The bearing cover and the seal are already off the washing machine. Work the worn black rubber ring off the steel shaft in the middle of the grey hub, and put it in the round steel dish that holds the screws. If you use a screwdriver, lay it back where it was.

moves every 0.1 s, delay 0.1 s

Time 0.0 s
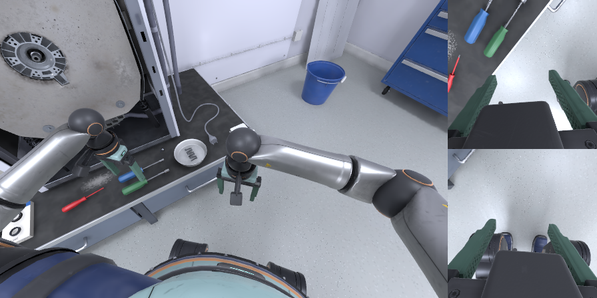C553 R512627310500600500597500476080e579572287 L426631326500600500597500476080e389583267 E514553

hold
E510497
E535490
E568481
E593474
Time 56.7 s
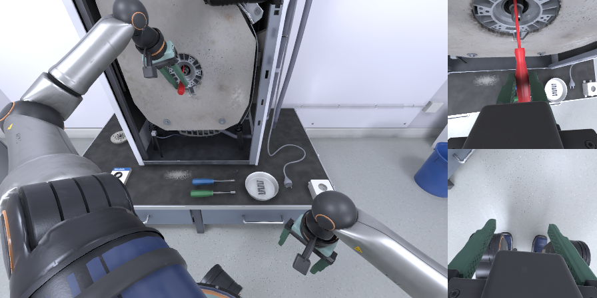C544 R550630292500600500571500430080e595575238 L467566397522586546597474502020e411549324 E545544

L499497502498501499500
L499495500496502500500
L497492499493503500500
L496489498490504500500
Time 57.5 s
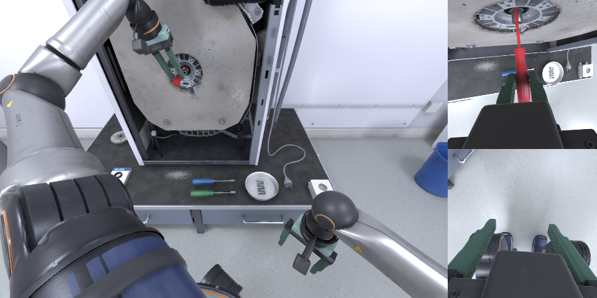C544 R550630292500600500571500430080e595575238 L465560397525593525596474500020e416537329 E545544

L500499500
L500499500499500500500
hold
hold
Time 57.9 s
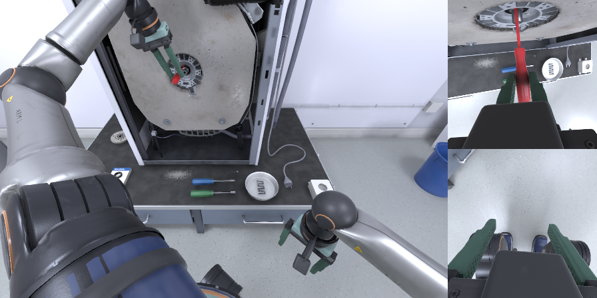C544 R550630292500600500571500430080e595575238 L464559397526594523596474500020e417536329 E545544

L500500499500501500500
L499499498499501500500
L499499497
L500499496498501500500
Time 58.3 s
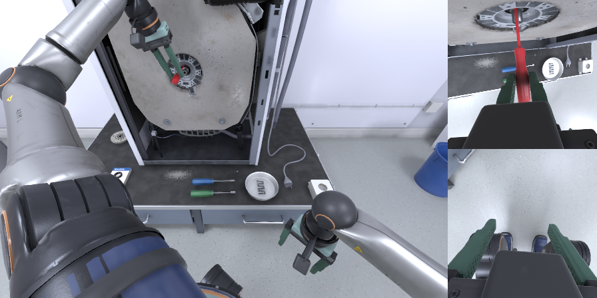C544 R550630292500600500571500430080e595575237 L464559397526594522597474500020e416536329 E545544

L500499496
L500499495
L500499494
L500499494498501500500
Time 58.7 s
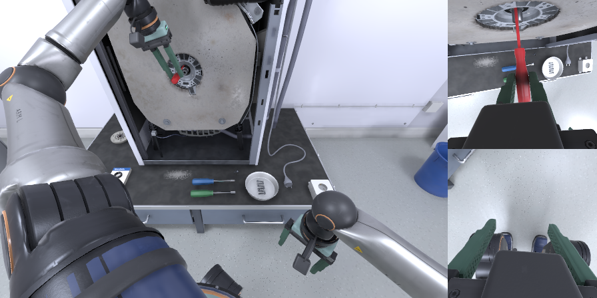C544 R550630292500600500571500430080e595575237 L464559397526594522597474500020e416536329 E545544

L500499495
hold
hold
L499497497496502500500
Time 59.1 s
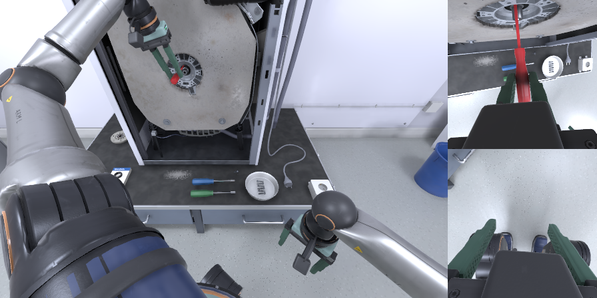C544 R550630292500600500571500430080e595575238 L464559396526594522597474500020e416536329 E545544

L498493497493503500500
L498492498491504501500
L498492498491504501500
L498492498492504500500
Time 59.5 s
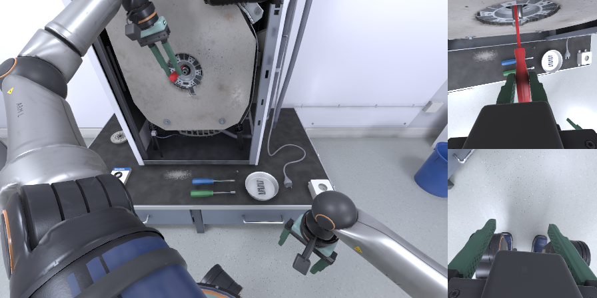C544 R550630292500600500571500430080e595575238 L463557396526596514597474499020e419531331 E545544

L498491498493503500500
L498492497493503500500
L498492497494503500500
hold
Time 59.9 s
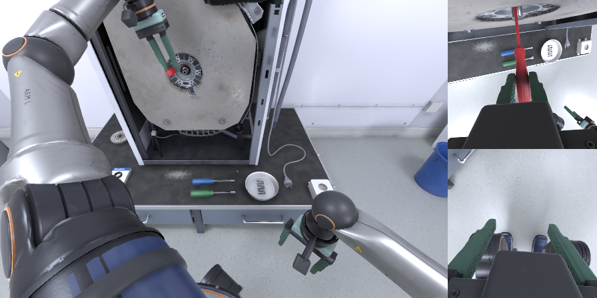C544 R550630292500600500571500430080e595575237 L462554396527596502596473498020e426524333 E545544

hold
hold
L500496497498501500500
L500495497497502500500
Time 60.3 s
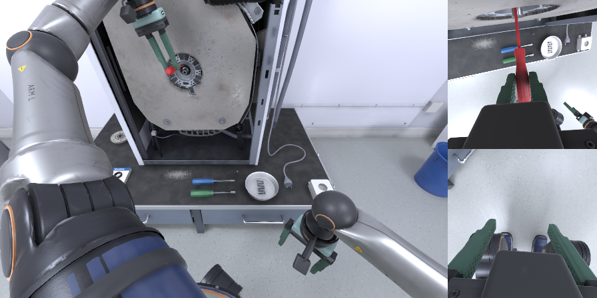C544 R550630292500600500571500430080e595575237 L462554396526596500596474498020e426524333 E545544

L500495496497502500500
L500495496
L500496496498502500500
hold
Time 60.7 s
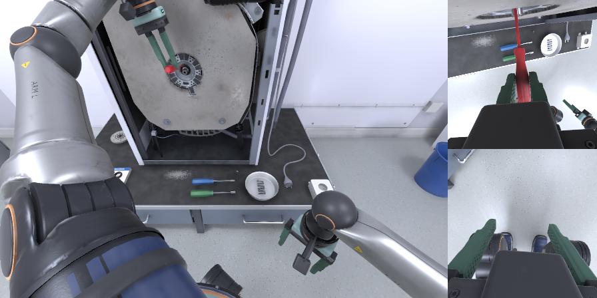C544 R550630292500600500571500430080e595575237 L462553396526596497596474498020e428522334 E545544

hold
hold
L500498498
L500498498499501500500
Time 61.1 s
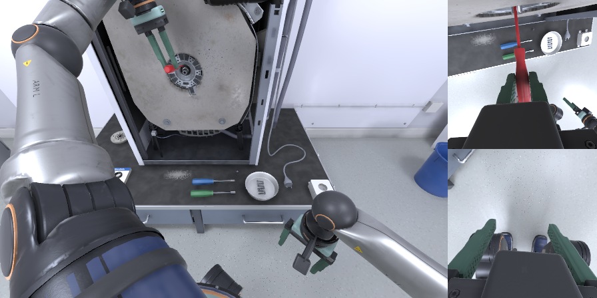C544 R550630292500600500571500430080e595575238 L461552396526596496596474498020e429522334 E545544

L500498497
Le500504501
L501502499503499500500
L502506499506497500500
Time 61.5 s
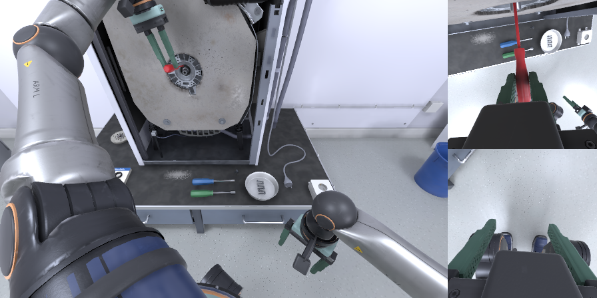C544 R550630292500600500571500430080e595575238 L462552395526596496596474497020e429522335 E545544

L503508498509496499500
L504511499511496499500
L504512499513496500500
L504512499512496500500
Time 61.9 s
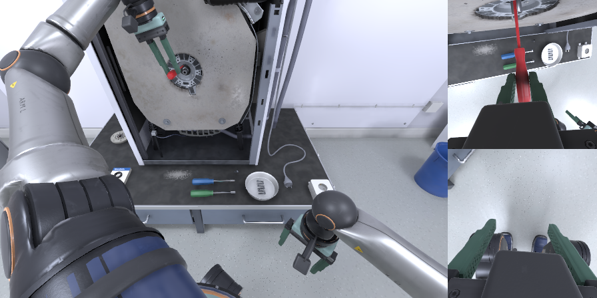C544 R550630292500600500571500430080e596575238 L463556395526596512597474498020e421530331 E545544

L503507499507497499500
hold
L501500500500500500500
L500500500
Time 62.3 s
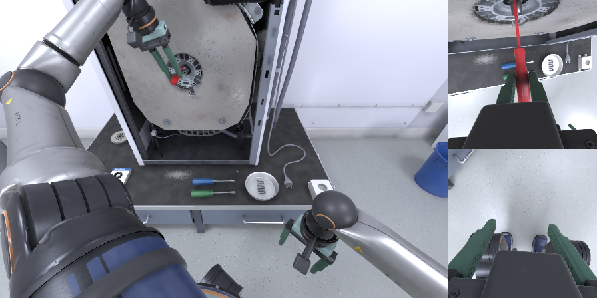C544 R550630292500600500571500430080e595575238 L464558394526594521596474500020e416537329 E545544

hold
L500500501
L500500502
L499500503
L499499503498501500500
